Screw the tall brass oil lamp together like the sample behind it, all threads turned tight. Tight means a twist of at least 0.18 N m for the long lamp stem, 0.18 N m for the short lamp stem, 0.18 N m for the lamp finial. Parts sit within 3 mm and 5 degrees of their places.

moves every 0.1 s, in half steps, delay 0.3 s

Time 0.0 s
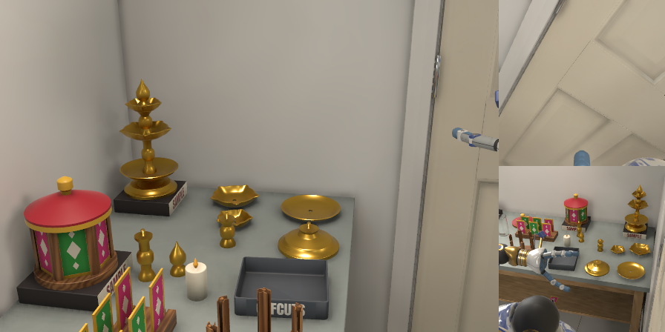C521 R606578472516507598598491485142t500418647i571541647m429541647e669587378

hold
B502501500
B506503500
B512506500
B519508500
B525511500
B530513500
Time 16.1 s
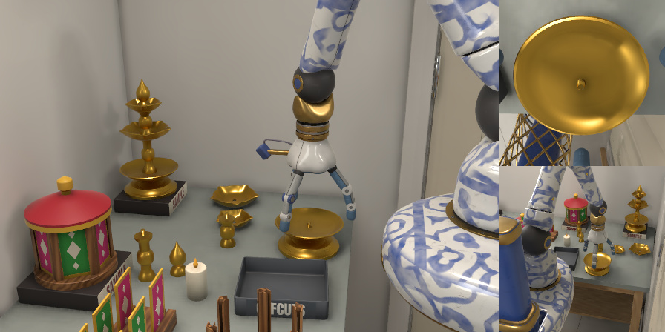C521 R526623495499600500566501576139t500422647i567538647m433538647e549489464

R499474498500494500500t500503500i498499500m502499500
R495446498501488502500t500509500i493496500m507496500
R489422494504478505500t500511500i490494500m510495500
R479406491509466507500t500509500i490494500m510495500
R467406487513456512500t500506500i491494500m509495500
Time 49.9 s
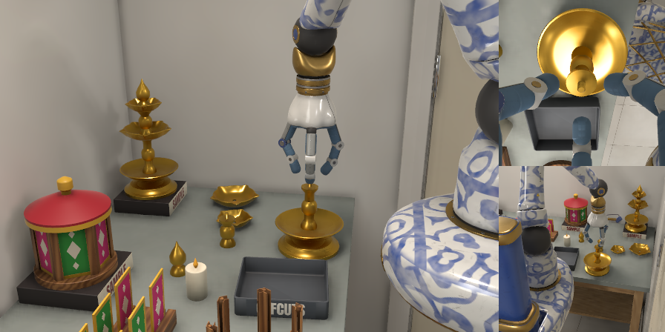C521 R526603495500600500580500440045t500469646i526515646m474515646e550486440

R471460546527450519500t500483500i516510500m484509500
R467470554533450519500t500483500i516510500m484509500
R462480556536450516500t500487500i512507500m488507500
R460488561537450511500
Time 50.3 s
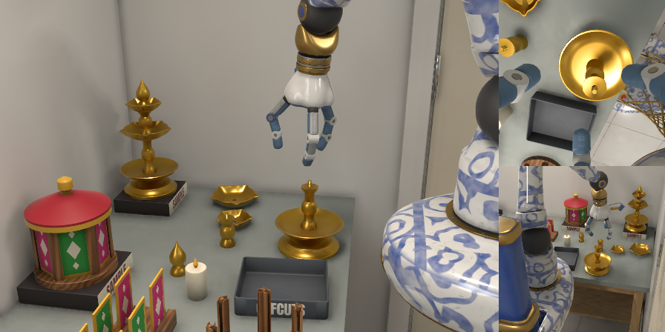C521 R522593501489599509593514466083t500450646i542524647m457524647e560481441

R457496566536450505500
R454502570533448498500
R451510573528446489500
R450518576521446481500
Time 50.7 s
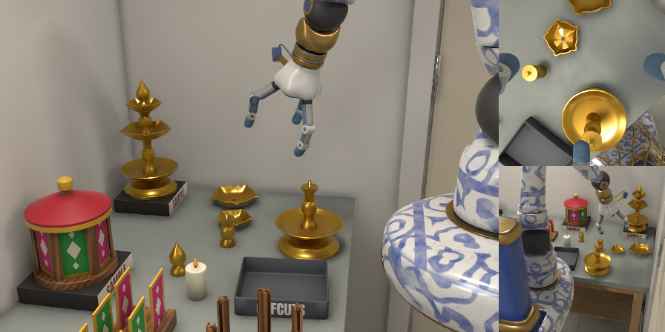C521 R513589513473593525596527504113t500435646i556532647m444532647e566479446

R451526573511448474500
R452534568503450469500
R456544563494452468500
R462552556488456468500
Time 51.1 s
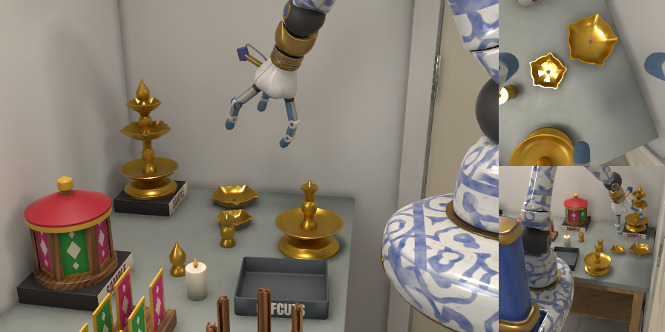C521 R501591531469590531585512551115t500434646i557533647m443532647e557483456

R468560549484460470500
R471570541482462471500
R477582535482464477500
R482590526485468484500
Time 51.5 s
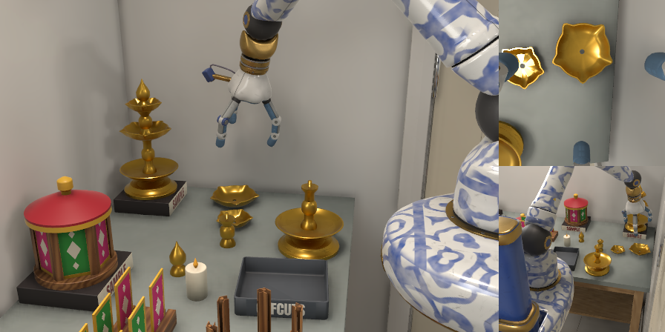C521 R492602544484597516562498578115t500434646i557533647m443532647e540499470

R488586518490476491500
R491574510497482497500
R495556504500490500500
R498538501501496502500
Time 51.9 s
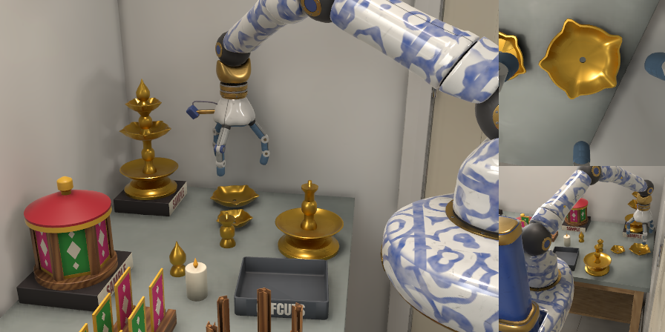C521 R488621550499600500540500592115t500434646i557533647m443532647e530522487

R500518500
hold
hold
hold
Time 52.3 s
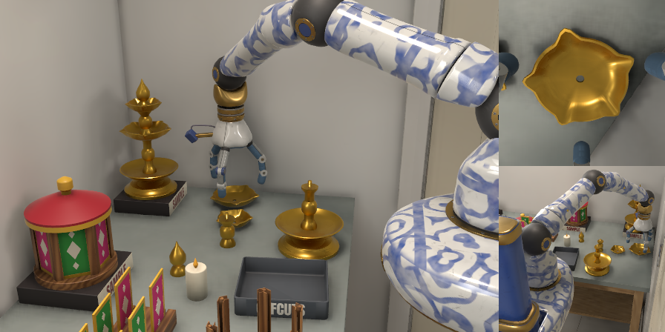C521 R487632551500600499534501594115t500434646i557533647m443532647e529533491

hold
R502512499500494500500t500504500i498499500m502499500
R504526499499490498500t500508501i493496501m507496501
R504530499t500503500i499499500m501500500
R501526497500498500500t500504500i495497500m505497500
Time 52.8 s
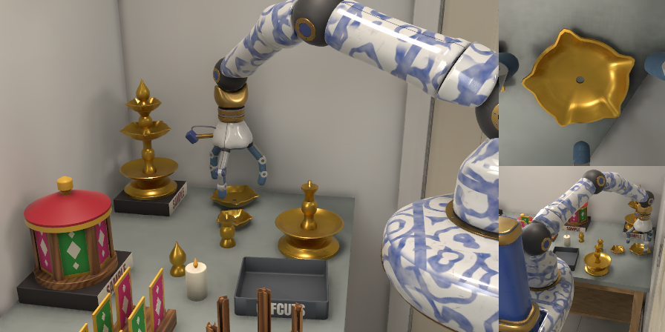C521 R487632551499600499534501594115t500434646i557533647m443532647e529533491

R499516498t500497499i502501499m498501499
Rt500497500
hold
Rm499501500
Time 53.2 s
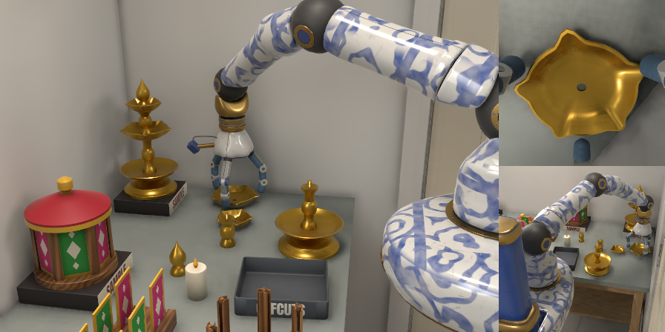C521 R488638551500600499529501596106t500440647i553530647m447531647e528536492

Rt500504500i497498500m503498500
Rt500506500i495497500m507496500
Ri495497500m505497500
Ri495497500m501500500
Rt500498500i498499500m502499500
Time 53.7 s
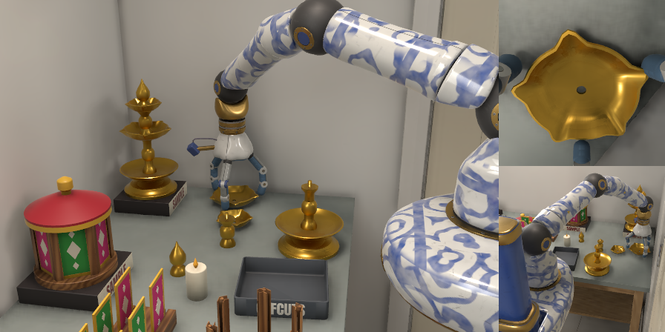C521 R488638551500600499529501596108t500438647i554531646m446531646e528536492

Rt500502500i494497500m507496500
R502496499t500504500i493496500m509494500
R500482500t500507500i491495500m509494500
R500466500i492495500m508495500
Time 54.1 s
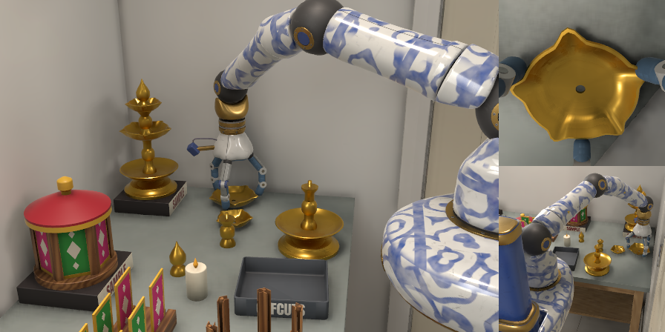C521 R488638551500600499529501596101t500441647i550529646m449529646e528536492

R500464500t500508500i493495500
R500470500t500507500i494495500m506495500
R500482500
hold
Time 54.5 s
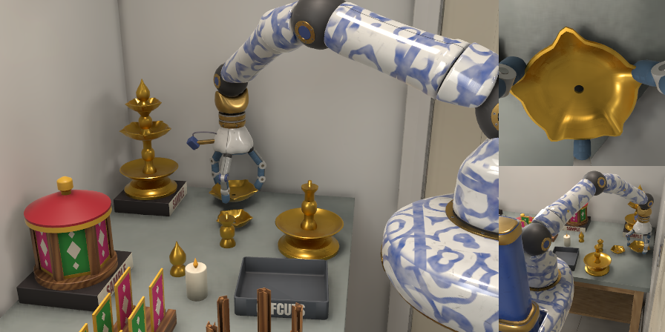C521 R488635551500600499529501596096t500441647i547528646m453528646e528534492

hold
R502476499500498500500i495494500
R502448499501496502500
R504422494504492505500
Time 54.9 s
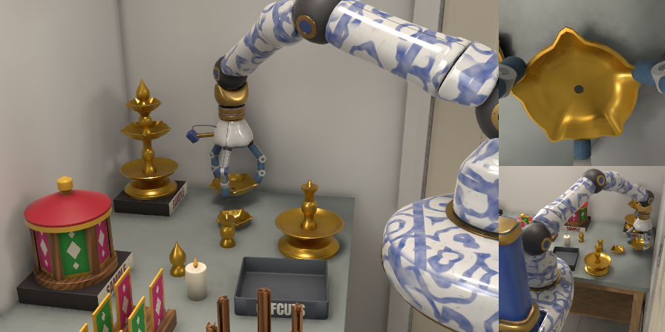C521 R488631551500600499529501596096t500441646i547528646m453528646e529532491

R508406488509490505500
R513400480513488510500i495494500m505494500
R519404471517484515500
R525414464522482517500
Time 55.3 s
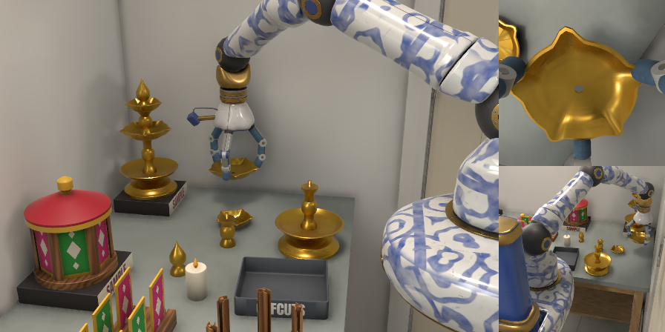C521 R488618550497600502525499597096t500441646i547527646m453528647e531524489

R529424459526482518500
R534432450529480519500
R539442442528476517500
R545452433524474512500
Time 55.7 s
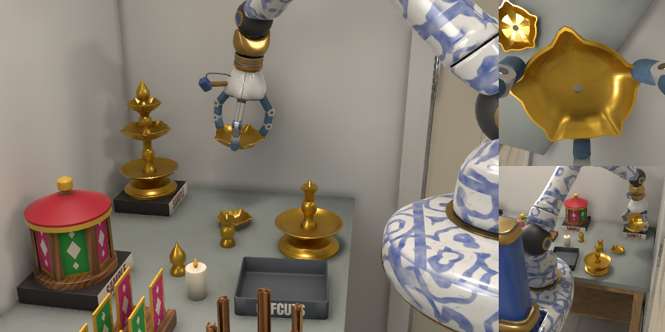C521 R493598544484597516513486598096t500440646i547527646m453527647e541501476

R549460427519472505500i496494500m504494500
R553472421513470495500
R554482419503470486500
R551494422493470477500
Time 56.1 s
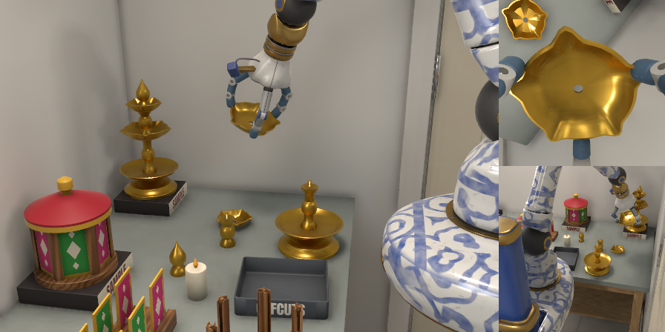C521 R501586530468589531497467594096t500440646i547526646m453527647e560483461

R547504428486472471500
R542512436480472467500
R539520442476472466500
R534534446474474467500
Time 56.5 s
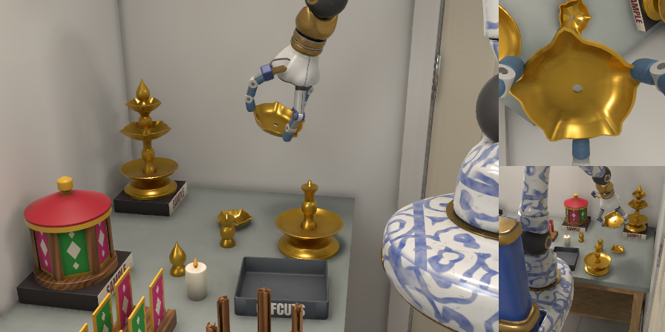C521 R513583513471592525472467590096t500440646i547526647m453526647e576476451

R528544452475474469500
R522556468480478476500
R514560481488482485500
R507550491493490494500
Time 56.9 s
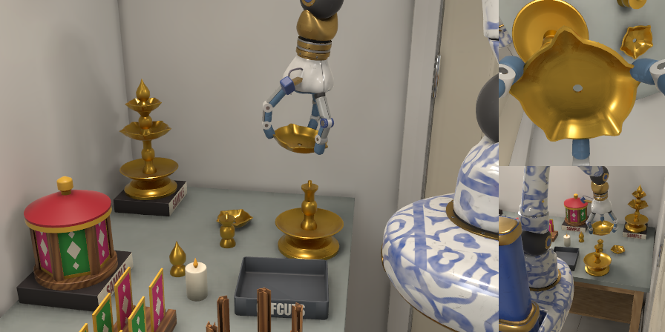C521 R521587501488599508450487586096t500440646i547526647m453526647e576477451

R503536497
R500520500499500498500
hold
hold
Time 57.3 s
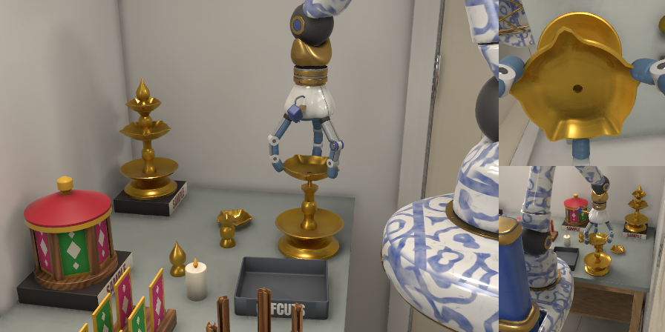C521 R525600495500600497438502578096t500440646i547526647m453526647e566480456

hold
hold
hold
R501500504
hold
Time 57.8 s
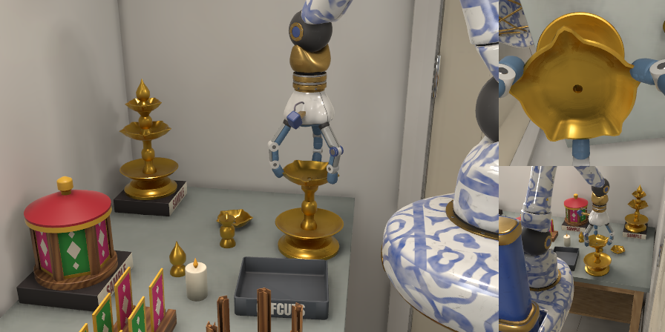C521 R525602495501600497438503578096t500440646i547526647m453526647e564481457

R501500504
R501502502
R501502502
R501504502
R500504500
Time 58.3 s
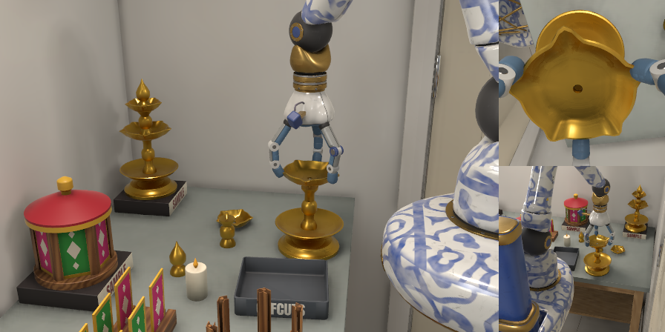C521 R525602496501600497438503578096t500440646i547526647m453526647e563481457

R500502500
hold
R500500500
hold
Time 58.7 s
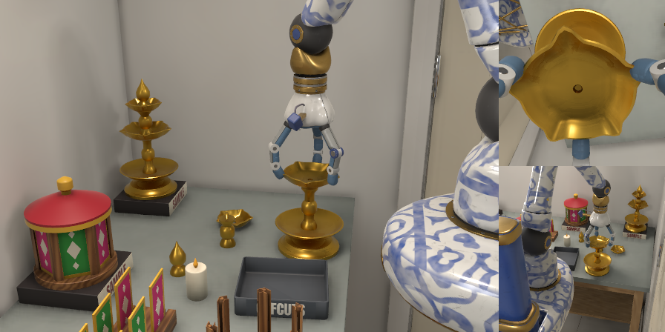C521 R525603496501600497438503578096t500440646i547526647m453526647e563481458

hold
R502506499
R502514499
R500510500
hold
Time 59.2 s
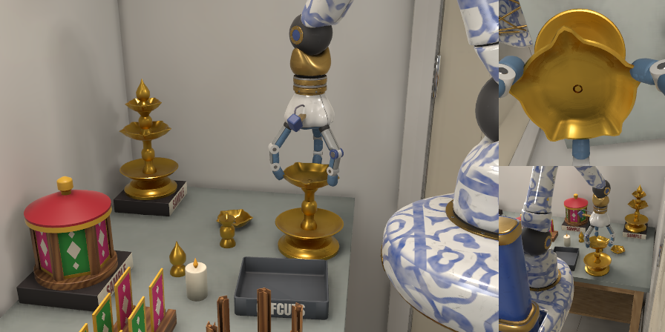C521 R525604496501600497438503578096t500440646i547526647m453526647e563481458

hold
R500500500t500506501i497496500m503496500
R500500500500498500500t500502500i499499500m501499500
Rt500499500i501500500m499500500
R500496500i501501500m499501500
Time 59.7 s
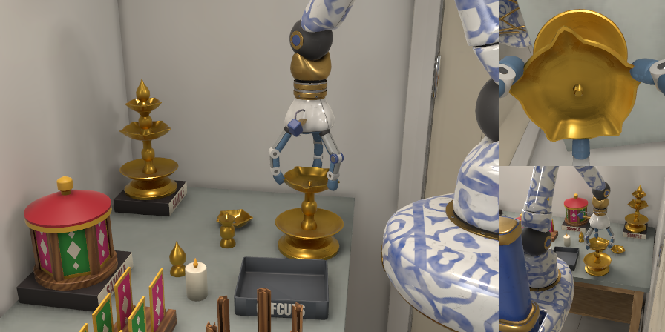C521 R525606496501600497438503578096t500440646i547526647m453526647e561482458

R500484500t500498500i502501500m498501500
R500474500500502500500t500498500i502501500m498501500
R500474500t500495500i506503500m494503500
R500478500t500497500i507504500m493504500
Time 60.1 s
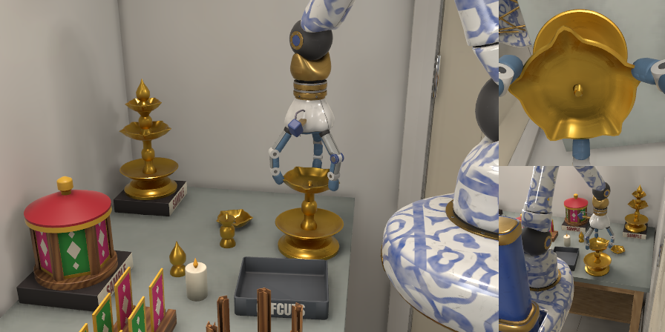C521 R525606496501600497437503578099t500438646i548527647m452527647e561482458

Rt500499500i505504500m495503500
Rt500502500m498502500
R500500500
hold
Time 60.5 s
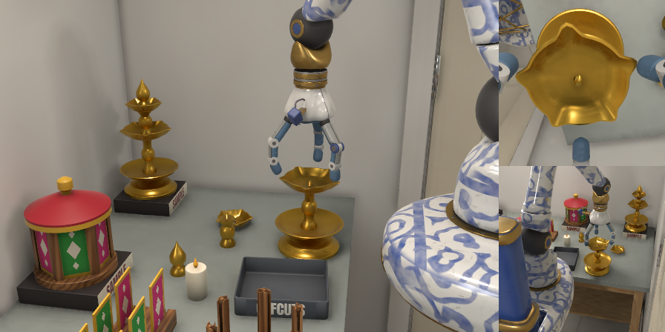C521 R525600496500600497438503578110t500434646i553529647m447530647e565480456

R500496500501498502500t500505500i498499500m502499500
R496484500504490505500t500511500i493496500m507496500
R489470500510482509500t500512500i490494500m510494500
R476464499521472520500i490494500m510494500
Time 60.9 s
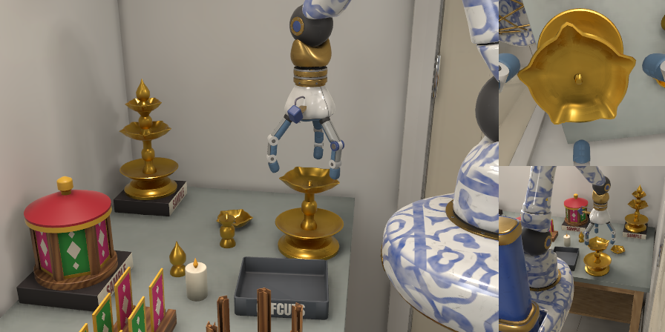C521 R525600496501600497438503578112t500436646i555532647m445532647e565480456

R463468498531464529500t500505500i490494500m510494500
R452476498534458532500t500503500i490494500m510494500
R441486502535454529500t500504500i490494500m510494500
R426496503530448516500t500507500i490495500m510495500
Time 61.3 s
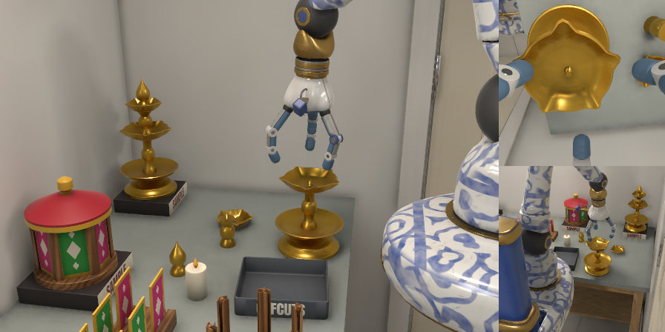C521 R522595496492600505428491569090t500448646i546526647m454526647e572478453

R417506503522442500500t500512500i495498500m505498500
R418518504508444482500t500508500i499500500m501500500
R429528504495452465500t500503500i494496499m506496499
R439542505486458458500t500502500i498499500m502499500
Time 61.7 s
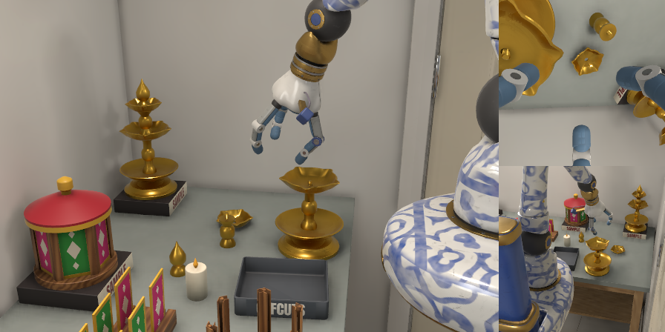C521 R508591497468592521414462534068t500453646i534520647m465520647e576476450

R451552506484462459500i498499500m502499500
R465560505486468469500t500507499i495497499m505497499
R479564502490476480500t500501500i500500499m500500499
R492554501496486491500t500501500i502501500m498501500
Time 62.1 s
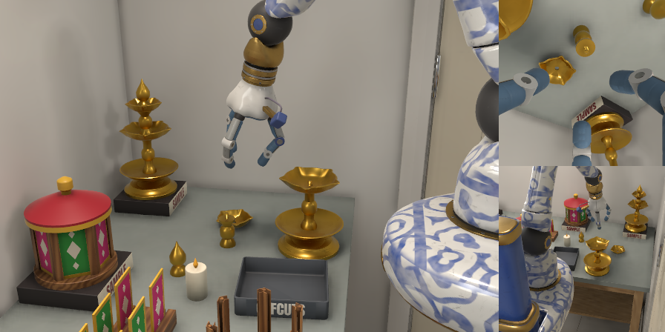C521 R492597497483598509401483498056t500461647i530517646m470517646e556484458

R497538499499494498500
R500520500
R500506500500500500500
hold
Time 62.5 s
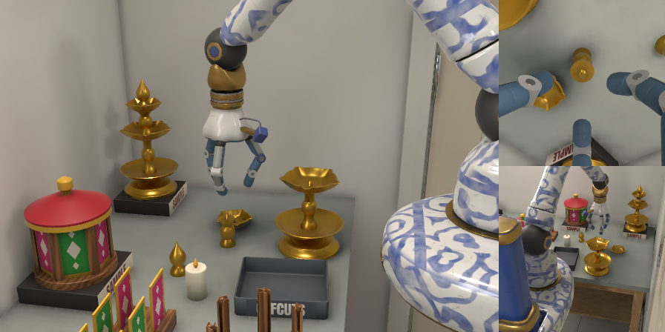C521 R488611498500600500402500480052t500464646i529517646m471517646e542496466

hold
R496514506t500502500i498499500m502499500
R490532513t500504500i496498500m504498500
R491550510t500504500
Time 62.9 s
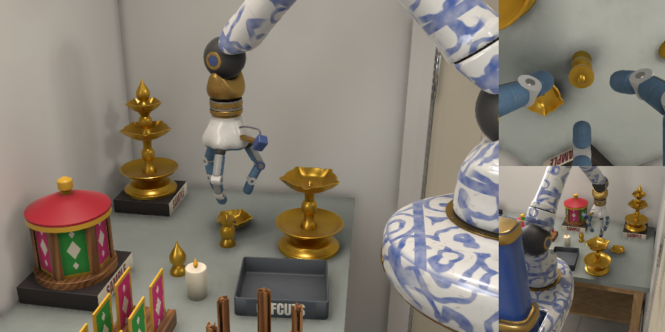C521 R487613497500600500402500479055t500464646i531518646m469518646e540497467

R497562503t500504500i497498500m504498500
R502564499i496498499m504497499
R502560499i499499500m501499500
R500546500t500502499i497498499m503498499
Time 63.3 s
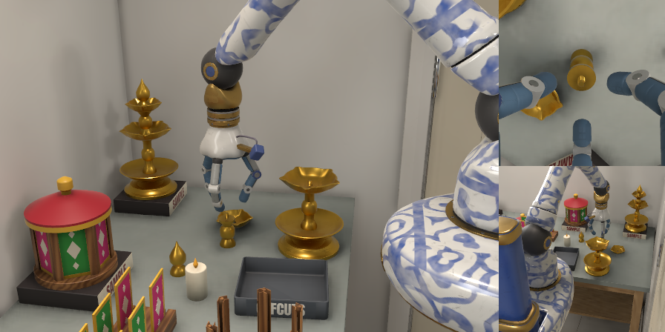C521 R486620499500600499402500479048t500468646i528516646m472516646e537501470

R500532500t500505498i494496498m506496498
R500516500t500501500i499499500m501499500
Rt500498501i502501501m497502501
hold
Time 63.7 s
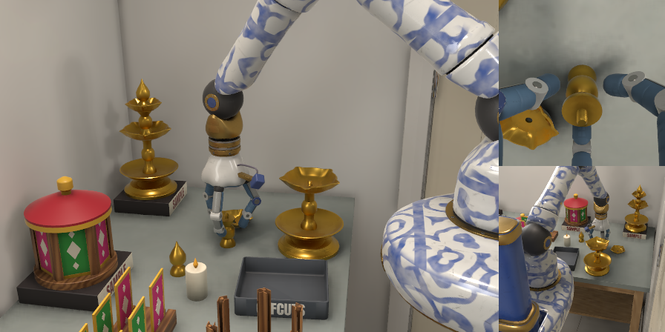C521 R486633499500600499402500479042t500471646i525515646m475514646e532508473

hold
Rt500502501i499499501m502499501
R500500500t500504500i497498500m503498500
Rt500505500i496498500m504498500
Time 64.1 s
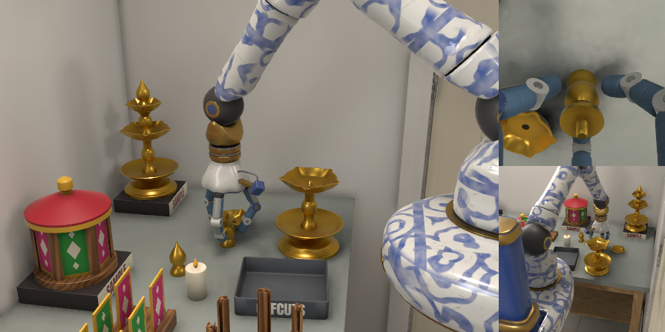C521 R486635499500600499402500479041t500471646i524514646m475514646e531509473

Rt500505500i496498500m504497500
Rt500505500i496498500m504498500
Rt500505500i496498500m504498500
Rt500505500i496498500m504498500
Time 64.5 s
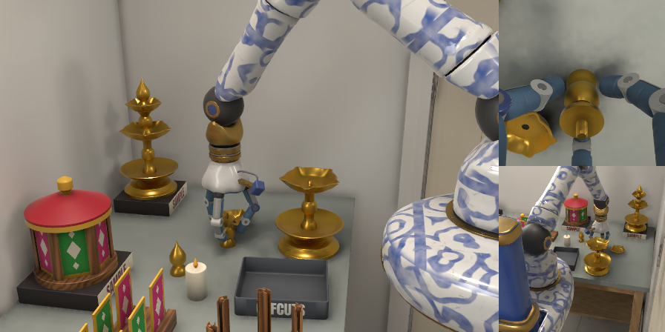C521 R486635499500600500402500479035t500475646i522512646m478513646e531510473

Rt500501500i499500500m501500500
Rt500509496i488493494m512493494
Rt500519490i477486486m523486486
R500498500t500525485i470482478m530482478
R500486500t500524486m529483479
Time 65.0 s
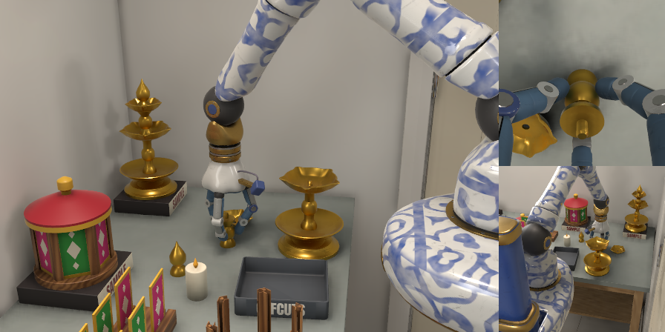C521 R486635499500600500402500479027t500479647i519511647m481511647e531509473

R500474500
R502468499t500523487i471484479
R500464500
R500470500
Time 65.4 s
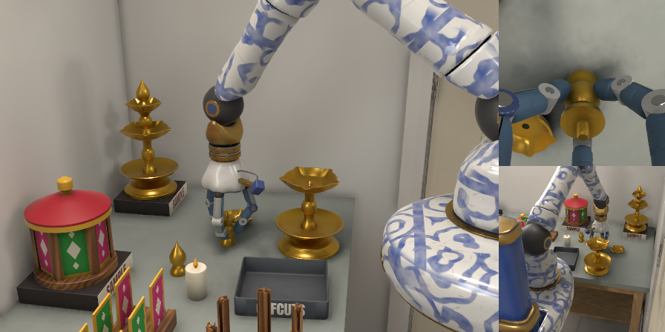C521 R486634499500600500402500479023t500481646i517510646m483511646e531509473

R500480500
R500490500
hold
hold
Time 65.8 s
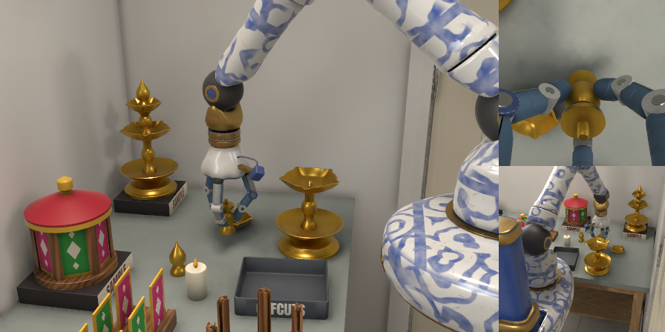C521 R486628499500600500402500479023t500481646i517510646m483511646e534505471

hold
R502476499500494500500i470484479m527482480
R504452499501486502500
R512432497506474509500
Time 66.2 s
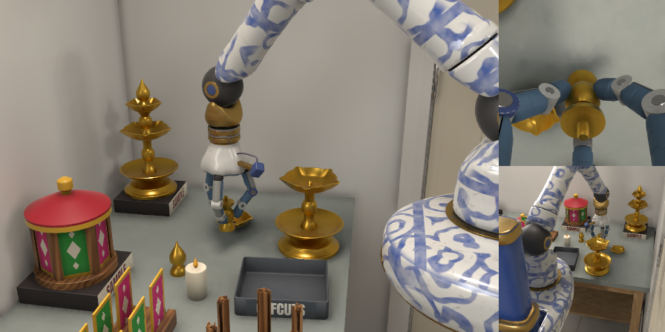C521 R486626499500600500402500479023t500481646i517510646m483511646e534504471

R521420498510462513500
R531420496515452516500
R539428495520444518500
R547440494523440515500
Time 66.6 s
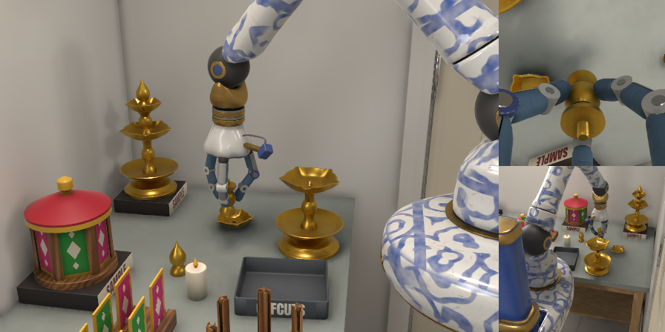C521 R487617499497600501405497468023t500481646i517510646m483510646e540498469

R551448493526436511500
R555456493526432505500
R560462494524430495500
R562470493520428486500
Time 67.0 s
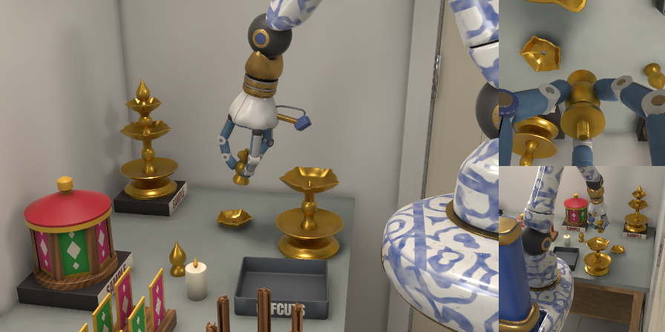C521 R496600498479597512432495427023t500481646i517510646m483510646e559484463

R560476494515426477500
R556482495506428472500
R552486497500430468500
R549492498494430468500
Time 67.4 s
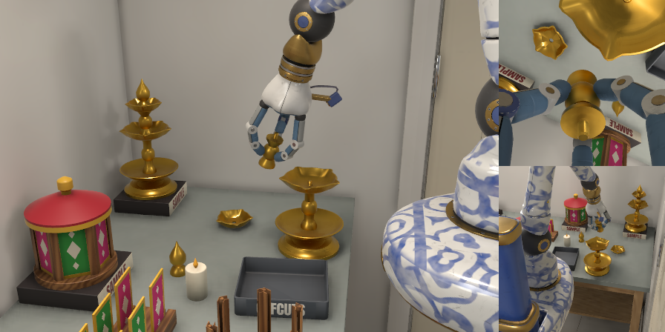C521 R510593497475596516480511403023t500481646i517510646m483510646e575478456

R542500498488432470500
R532512498489440477500
R519520499492450484500
R508526499494470491500i470485479m527481480
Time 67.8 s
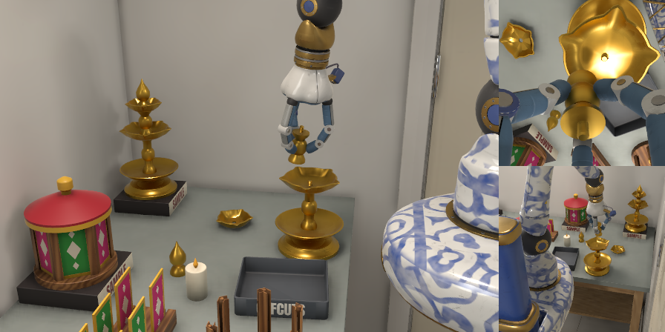C521 R522590496491599506536509407023t500481646i517510646m483510646e579477455

R504528500
R500516500
R500504500
R500498500
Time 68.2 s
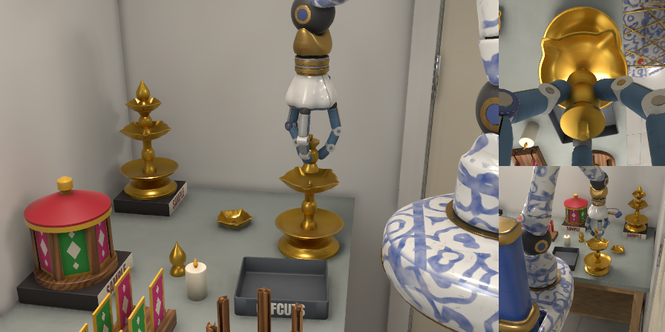C521 R525595495501600499563499422023t500481646i517510646m483510646e576478461

hold
hold
hold
R500504500
R499512498
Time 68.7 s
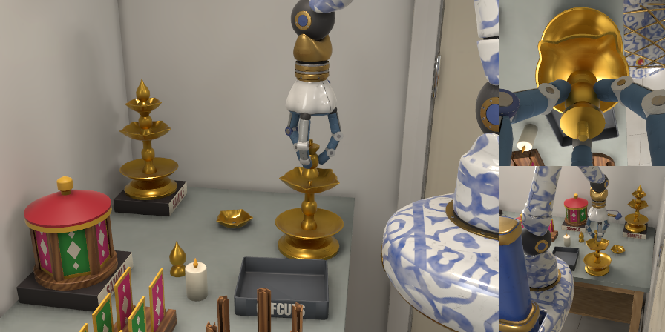C521 R526597495501600499563499422023t500481646i517510646m483510646e575479462

R499514498
R500514500
R500514500
R500512500
R500506500501500502500
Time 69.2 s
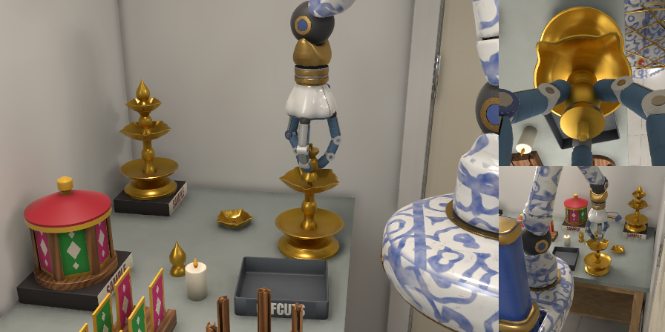C521 R525599495501600499563499422023t500481646i517510646m483510646e574479464

hold
hold
R499504498500524500500
R501504497500554500500
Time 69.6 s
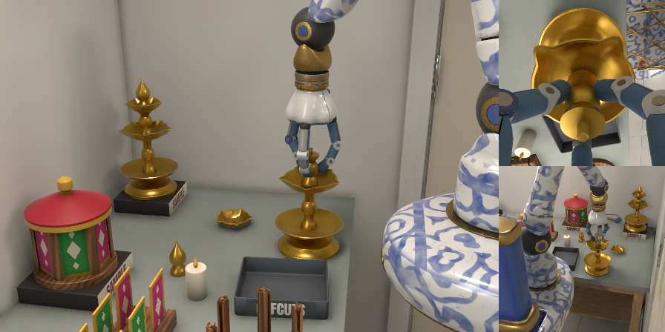C521 R525601495500600500563500422023t500481646i517510645m483510646e573480465

R502504499500582500500
R502504499500602500500
R501504497498612501500
R501504497498614501500
